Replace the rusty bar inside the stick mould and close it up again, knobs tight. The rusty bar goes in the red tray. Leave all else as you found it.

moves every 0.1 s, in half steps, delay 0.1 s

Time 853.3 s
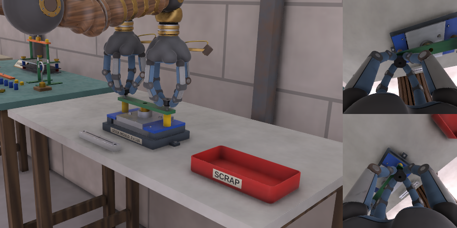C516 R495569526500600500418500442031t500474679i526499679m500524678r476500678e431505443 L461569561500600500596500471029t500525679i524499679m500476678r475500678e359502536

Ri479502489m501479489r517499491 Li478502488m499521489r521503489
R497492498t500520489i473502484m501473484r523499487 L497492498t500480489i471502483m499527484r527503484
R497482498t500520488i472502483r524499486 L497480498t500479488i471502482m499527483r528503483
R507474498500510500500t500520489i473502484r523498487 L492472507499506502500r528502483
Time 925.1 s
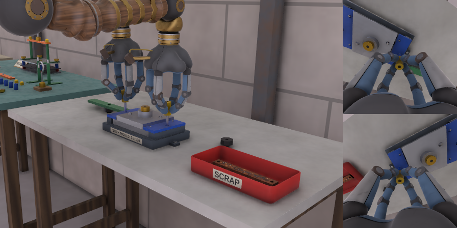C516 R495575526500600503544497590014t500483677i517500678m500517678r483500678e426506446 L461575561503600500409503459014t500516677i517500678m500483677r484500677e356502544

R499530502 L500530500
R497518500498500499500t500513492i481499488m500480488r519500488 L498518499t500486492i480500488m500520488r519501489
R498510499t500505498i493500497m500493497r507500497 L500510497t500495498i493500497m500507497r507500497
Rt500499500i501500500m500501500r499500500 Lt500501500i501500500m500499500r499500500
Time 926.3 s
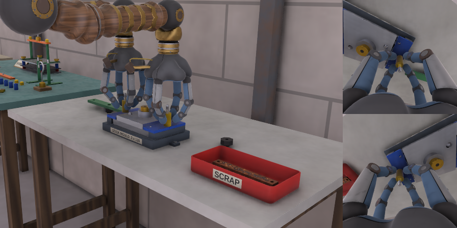C516 R495580526501600500544500590036t500472678i528500678m500528678r472500678e427506447 L461579561500600500409500459036t500528678i527500678m500472678r473500678e358501545

R498446499 L500446500
R502446497499498502500t500496500i503500500m500503500r497500500 L498446503t500503500i504500500m500496500r496500500
R516454499499484502500t500494500i506500500m500506500r494500500 L492454514500490500500t500509500i509500500m500491500r491500500
R538466495500468500500 L486466529500478500500t500514500i514500500m500486500r486500500e496498512
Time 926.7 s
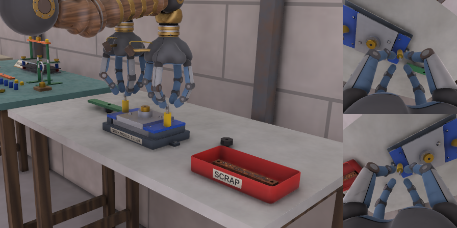C516 R495568526501600500544500590041t500470678i530500678m500530679r470500678e428506446 L461568561500600500409501459040t500530679i530500679m500470679r470500679e358501545

R569484491500452500500 L474484553499466502500t500512500i512500500m500488500r488500500
R593502488499440502500 L466498574499456502500
R604514489500436500500 L462506583500452500500
R605524488500436500500 L459512587502450501500
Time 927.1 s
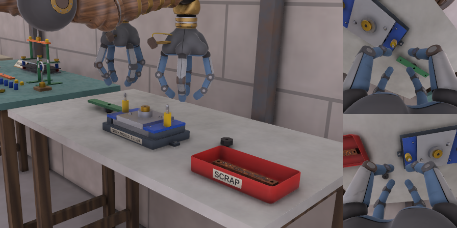C516 R509564525500600500510500599051t500465678i535500678m500535679r465500678e439503449 L456563573500600500422500438068t500544679i543500678m500457678r457500678e355501547

R595540488500436500500 L459520584502450501500
R587556489501436498500 L460528582500452500500
R566574491502434497500 L462540579500452500500
R544582495502436497500 L465552571502452501500
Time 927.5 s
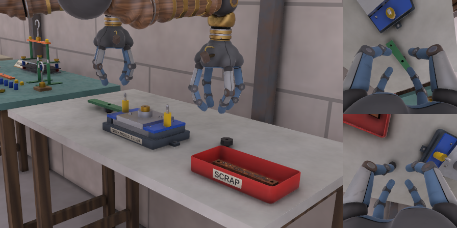C516 R529571522499600499467500595051t500465678i535500678m500536679r464500679e455497452 L448566589500600500447500415070t500545679i544500679m500456678r455500678e353501549

R521570495500448497500 L474562553503452500500
R505550496501462498500 L482566534503454500500
R498526499502480497500 L490556517501462498500
L495540504501474498500
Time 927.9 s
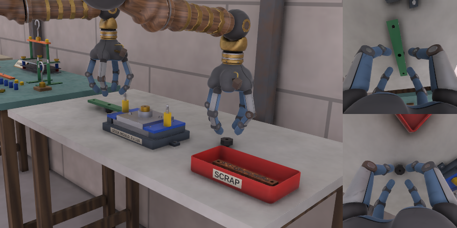C516 R538587521499600499428500570051t500465678i536500678m500536679r464500679e462493454 L442581604499600500486499401070t500545679i544500679m500455678r455500678e353501551

L497520498501486498500
R497500500500500500500
hold
R498500499
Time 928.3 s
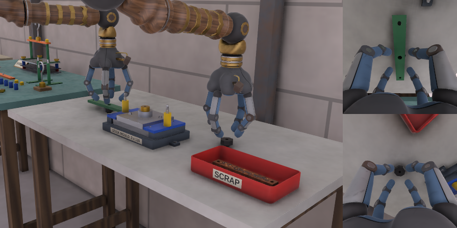C516 R538588521500600500426500568051t500465678i536500678m500536679r464500679e462493454 L441586605500600500499500400070t500545679i544500679m500455678r455500678e353501551

L498504499
L498518499502500501500
L498532499
L498536499
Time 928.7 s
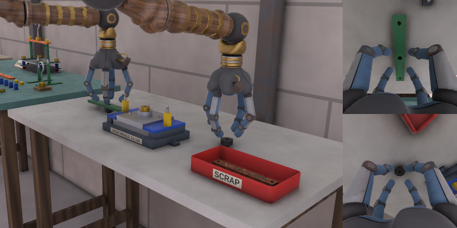C516 R538588521500600500426500568051t500465678i536500678m500536679r464500679e462493454 L441588605500600500499500400070t500545679i544500679m500455678r455500678e354500551

L498530499t500498500i498500500m500502500r502500500
L498518499t500492500i492500500m500508500r507500500
Lt500489500i489500500m500511500r511500500
L498502499t500489500i489500500m500511500r511500500
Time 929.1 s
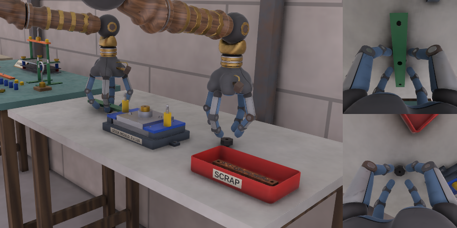C516 R538588521500600500426500568051t500465678i536500678m500536679r464500679e462493454 L441594605500600500499500400065t500542679i542500679m500458679r458500679e355500552

Lt500489500i492500500m500512500r512500500
Lt500498499i496500498m500503498r503500498
Lt500493496i487502494m499512494r511499494
Lt500488493i478503489m498520489r519498490
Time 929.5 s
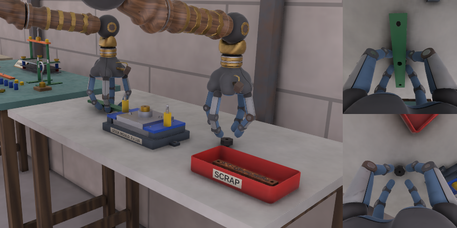C516 R538588521500600500426500568051t500465678i536500678m500536679r464500679e462493454 L441594605500600500499500400048t500533680i536498680m501466680r466501680e355500552

L498498499t500486492i477503488m498521489r521497489
L498488499i478504489m496519491r519496491
L498476499i480507491r517494492
L501460498t500488494i481509491m494517492r516493492
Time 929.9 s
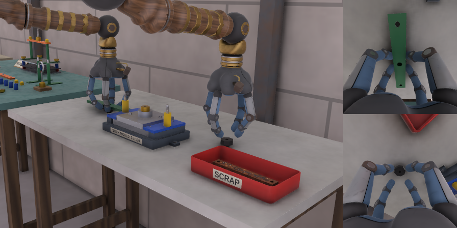C516 R538588521500600500426500568051t500465678i536500678m500536679r464500679e462494454 L441594605500600500499500400043t500531677i532496677m503469677r469504677e355500551

L502444494r516492492
L510426483e494502498
L518416469i481511490m493517491r516491492e495502496
L529420450501500498500e503500492
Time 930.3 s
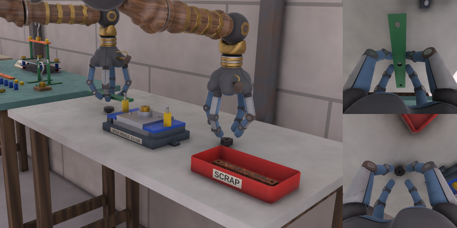C516 R538588521500600500426500568051t500465678i536500678m500536679r464500679e462494454 L442582603500600501499501400043t500532677i532496677m503469677r469503677e353501550

L538432434
L544448423i481512490m492517492r516490492
L547460418500500500500
L548472414501500498500i481514490m491517492r516489492
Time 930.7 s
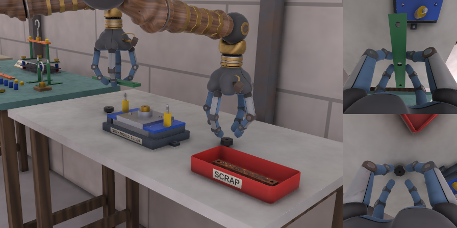C516 R538588521500600500426500568051t500465678i536500678m500536679r464500679e462493454 L450568590501600501499501400043t500532677i532497677m503470677r469503677e354501547

L548480414
L549486412501500498500
L551488413i481515490m490517492r516488492
L550494410
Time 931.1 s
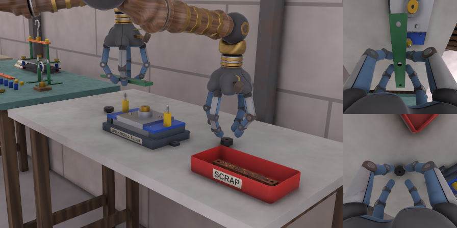C516 R538588521500600500426500568051t500465678i536500678m500536679r464500679e462493454 L462563571502600503499503400043t500532677i532497677m503469677r469503677e359501545

L549498412500502497500
L547500418t501487494m489517491r516487492
L541504426501500498500
L529510447t501487494m488517492r516486492
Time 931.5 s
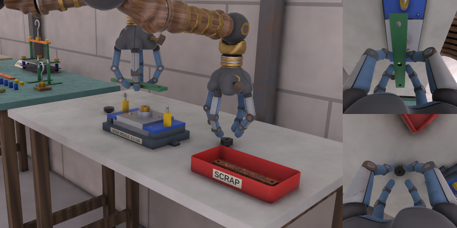C516 R538588521500600500426500568051t500465678i536500678m500536679r464500679e462493454 L473563551502600503498503400043t500532677i532497677m503470677r469503677e367498543

L515516469500500497500
L504510488
L500500497t501487494m487517491r516485491
hold
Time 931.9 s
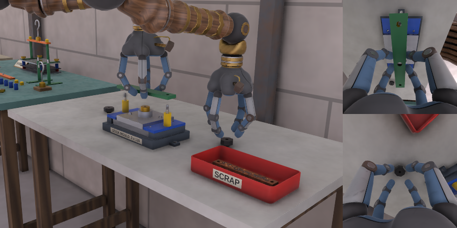C516 R538588521500600500426500568051t500465678i536500678m500536679r464500679e462493454 L478566543503600504498504400043t500532677i532497677m503469677r469502677e371497541

hold
Lt501487494m486517491r517486491
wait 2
L494496501
Lt501487494m485517491
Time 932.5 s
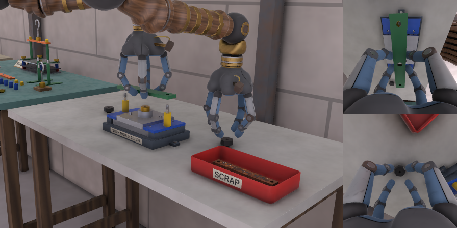C516 R538588521500600500426500568051t500465678i536500678m500536679r464500679e462493454 L478566543503600504498504400043t500532677i532497677m503469677r469502677e371497541

hold
hold
L501506498500502497500
L501516498500504497500
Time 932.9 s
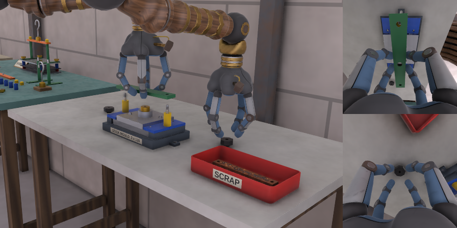C516 R538588521500600500426500568051t500465678i536500678m500536679r464500679e462493454 L478566544504600504498504400043t500532677i532497677m503469677r469502677e371497541

L498524499
L497526498e502498507
L496518499t501487494
L494510501t501487494
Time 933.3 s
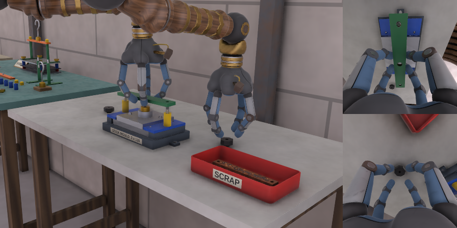C516 R538588521500600500426500568051t500465678i536500678m500536679r464500679e462493454 L478572543504600503497504400043t500532677i532497677m503469677r469502677e371497541

L496510499t501487494
L496514499500500500500t501487494
L499514502498500506500t501487493
L502514501496500512500t501490495i485506493m494514493r513494494
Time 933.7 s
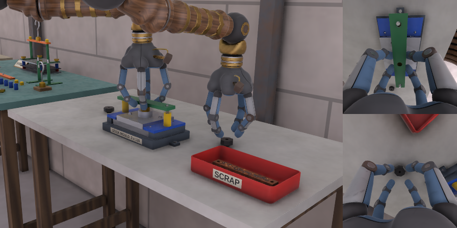C516 R538588521500600500426500568051t500465678i536500678m500536679r464500679e462493454 L478575543504600503496503400043t500532677i532497677m503469677r469502677e371497541

L500508500t500496498i495504498m496505498r504496498
L498500499t500501500i501500500m500499500r499500500
L496502499500500500500t500501500m499498500
Lt500502500i501501500m499498500r498499500
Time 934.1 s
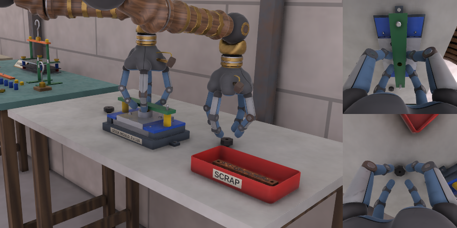C516 R538588521500600500426500568051t500465678i536500678m500536679r464500679e462493454 L478577543499600502496502400046t500534677i534496678m504468677r468504677e375495543

Lt500502500i502501500m499498500r497499500
L498500499t500506500i506502500m498493500r493498500
L498490499t500510501i511503501m497488501r488497501
L498480499i509503501m497491501r491498501
